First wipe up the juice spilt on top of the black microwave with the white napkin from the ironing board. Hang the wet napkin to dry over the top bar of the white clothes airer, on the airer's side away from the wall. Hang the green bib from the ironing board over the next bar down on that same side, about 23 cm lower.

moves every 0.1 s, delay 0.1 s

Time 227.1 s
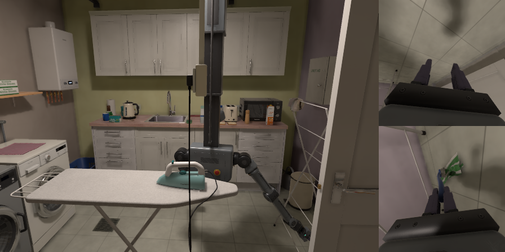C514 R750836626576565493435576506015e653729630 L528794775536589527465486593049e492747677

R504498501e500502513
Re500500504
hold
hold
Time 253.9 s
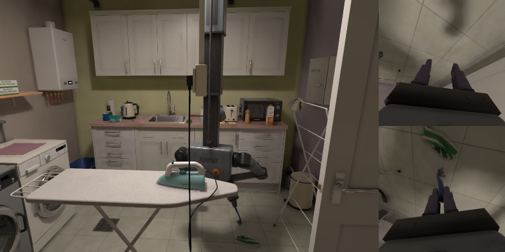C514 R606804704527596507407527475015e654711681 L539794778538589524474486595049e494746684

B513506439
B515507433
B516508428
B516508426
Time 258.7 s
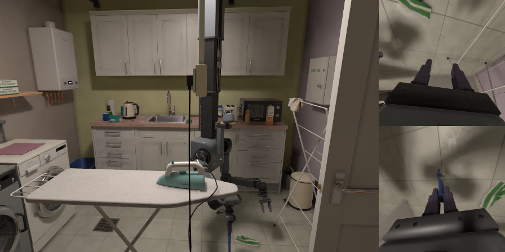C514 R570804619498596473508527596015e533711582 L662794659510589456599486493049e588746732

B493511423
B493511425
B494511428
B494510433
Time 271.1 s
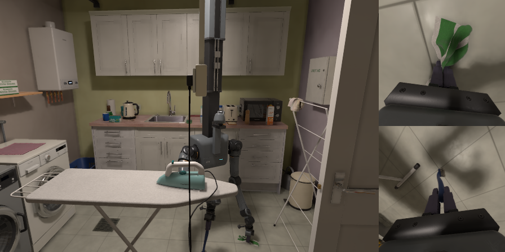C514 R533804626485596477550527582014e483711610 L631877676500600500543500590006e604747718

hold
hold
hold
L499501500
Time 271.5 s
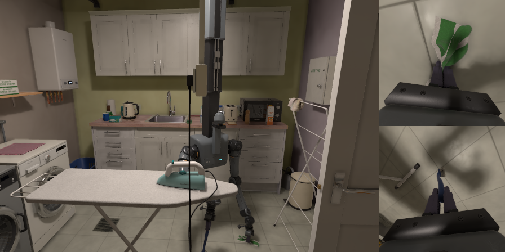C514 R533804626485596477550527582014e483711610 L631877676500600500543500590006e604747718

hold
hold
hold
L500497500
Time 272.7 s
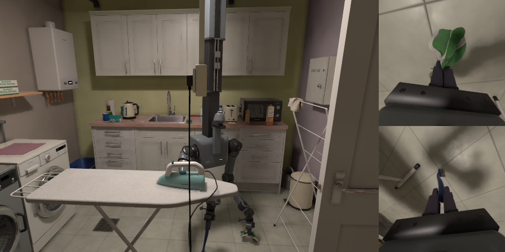C514 R532804626485596477550527582014e483711610 L634854674509600495543500590006e590746738

L516461483498499493500
L519460479497499492500
L521459476497498492500
L522459476497498492500
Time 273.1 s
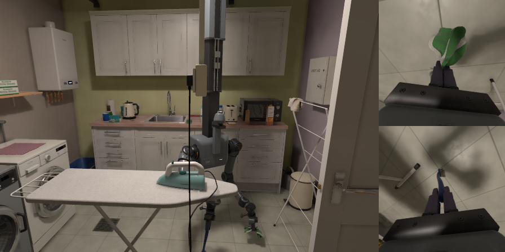C514 R532804626485596477550527582014e483711610 L642836665520598491541500591006e592746741

L523459476497498492500
L522459476497498492500
L522459475497498492500
L522459475497499492500
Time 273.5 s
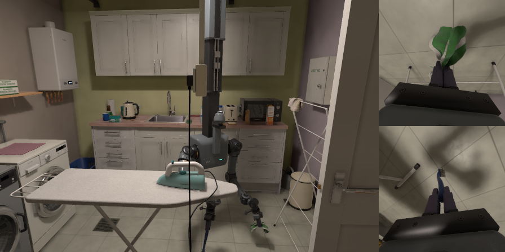C514 R532804626485596477550527582014e483711610 L652818655532594487538500592006e602747740

L522458475497499492500
L522458476497498492500
L523459477497498492500
L523459477497498492500e549491481
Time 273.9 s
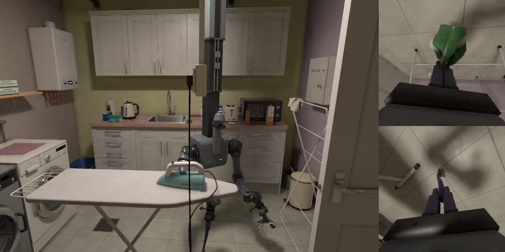C514 R532804626485596477550527582014e483711610 L661799644543589483536500593006e619746734

L524458478497498492500
L527458482498498492500e555480478
L529459484498497493500e560472482
L529462487498497493500e557469488
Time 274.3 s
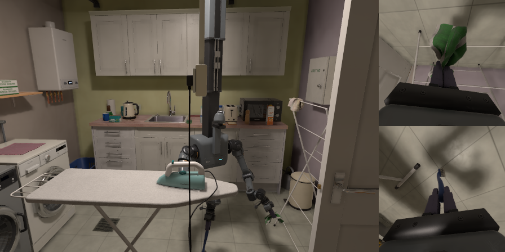C514 R532804626485596477550527582014e483711610 L672780635554582481533500594006e644737724

L527465490498497493500e544472492
L519474493498498495500e527480494
L511484496
L503493498500500499500
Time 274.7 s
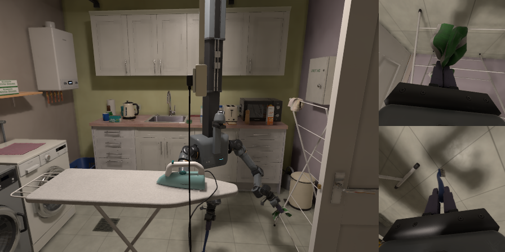C514 R533804626486596477550527582014e483711610 L682768631561577481530500595006e658728722

L500498499
hold
hold
hold
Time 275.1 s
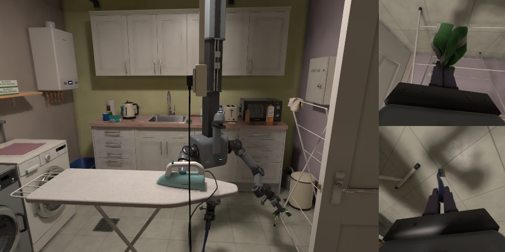C514 R532804626485596477550527582014e483711610 L682768631561577481530500595006e658727721

hold
hold
R499498500 L500498500
R500495500e500495500 L500495500e501495499
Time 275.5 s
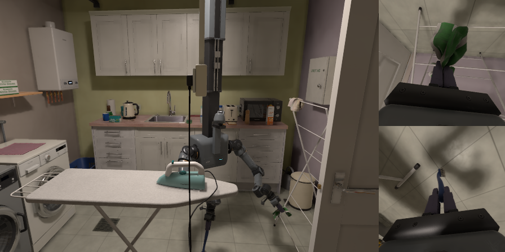C514 R532804626485596477550527582014e483711610 L682768631561577481530500595006e659727721

R501492500e500491500 L500492500e499491499
R501489499e500488500 L500489499e499489500
R500486500e500486500 L500486500e500486500
R499483500e500483500 L500483500e500483500
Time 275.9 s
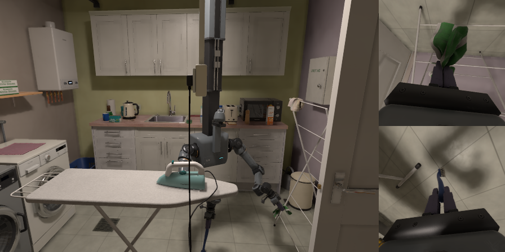C514 R532799626486596477550527582014e483706610 L682762631561577481530500595006e659722721

R500480500e500481500 L500481500e501480500
R500477500e500480499 L500478500e503478500
R500476500e501479499 L500476500e505476499
R500478500e501479499 L500478500e503478499
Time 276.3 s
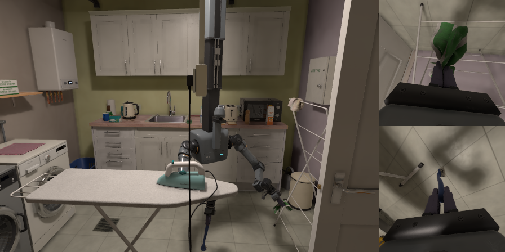C514 R532789626486596477550527582014e483697609 L682753631561577481530500595006e660712721

R500479500e501480499 L500479500e501479500
R500480500e500480500 L500480500e500480500
R500481500e500481501 L500481500e499480500
R500481500e500481501 L500481500e499480500
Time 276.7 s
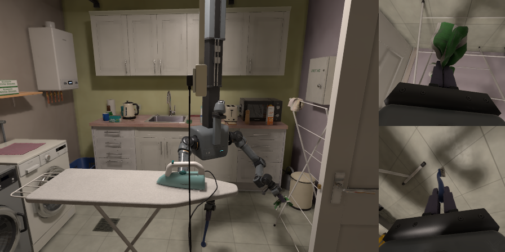C514 R532780626485596477550527582014e483688609 L682744631561577481530500595006e660703721

R500480500e500480500 L500480499e500480500
R500479500e501479499 L500479499e501479500
R500480500e500480500 L500480500e500480500
R500480500e500480500 L500479500e500479500
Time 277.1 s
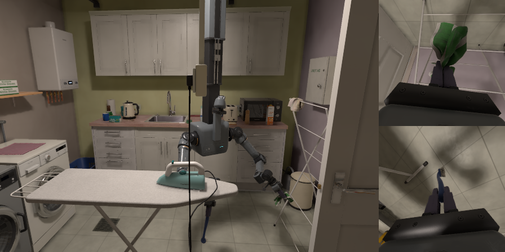C514 R532771626486596477550527582014e483679609 L682734631561577481530500595006e660694721

R500480500e500480500 L500480500e500480500
R500481500e500481500 L500481500e499481500
R500480500e501480499 L500480500e501480500
R500481500e500481500 L500481500e500481500
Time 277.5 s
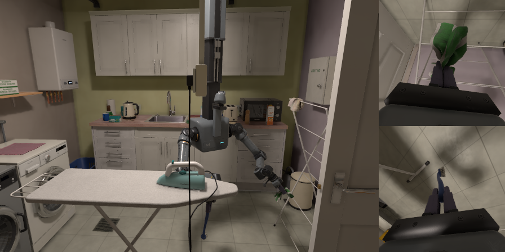C514 R532762626485596477550527582014e483670609 L682726631561577481530500595006e661685721

R500481500e499482501 L500482500e499481500
R500479500e500480500 L500480500e501479500
R500479500e500479500 L500479500e501479500
R500481500e500480500 L500480500e499480500
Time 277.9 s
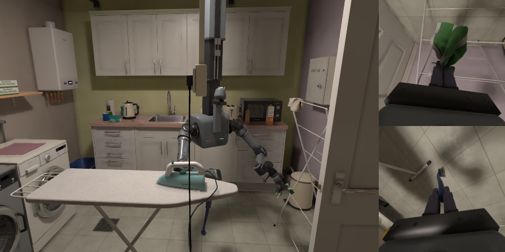C514 R532753626486596477550527582014e483661609 L682717631561577481530500595006e660676721

R500479500e501479500 L500480500e500479500
R500479500e500480500 L500480500e500479500
R500480500e500481501 L500480500e499480500
R500480500e500480500 L500479500e500479500
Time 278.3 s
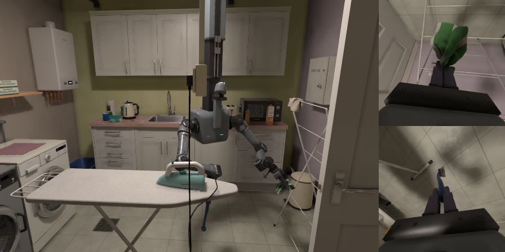C514 R532744626485596477550527582014e483652610 L682708631561577481530500595006e660667721

R500478500e501478499 L500478500e501478499
R500478499e501478499 L500478500e501478499
R500480499e500480500 L500480500e499480500
R500480500e500481501 L500481500e499480500
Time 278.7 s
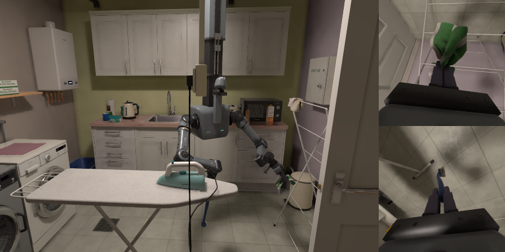C514 R532734626485596477550527582014e483642609 L682698631561577481530500595006e660657721

R500479501e500480500 L500480500e500480500
R500480500e500480500 L500480500e500480500
R500479500e501479499 L500479500e501479500
R500480500e500480500 L500480500e500480500
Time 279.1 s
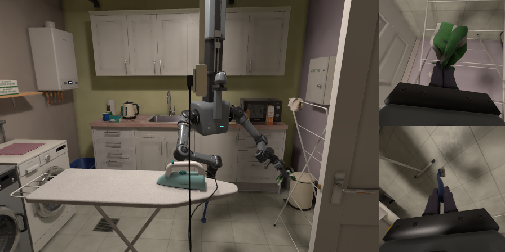C514 R532725626485596477550527582014e483633609 L682689631561577481530500595006e660648721

R500480500e500480500 L500480499e500480500
R500480500e500480500 L500481500e500480500
R500479500e500480500 L500479500e501479500
R500480500e500480500 L500480500e500480500
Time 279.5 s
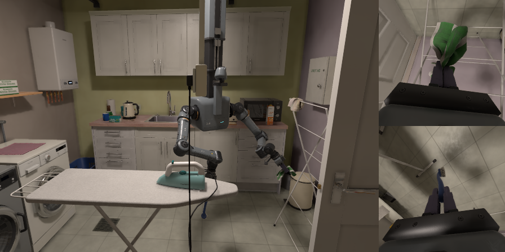C514 R532716626486596477550527582014e483624609 L682680631561577481530500595006e660639721

R500481500e500481500 L500481500e499481500
R500481500e500481500 L500481500e499481500
R500482500e500481501 L500482500e498482500
R500485500e500481501 L500485500e495485501
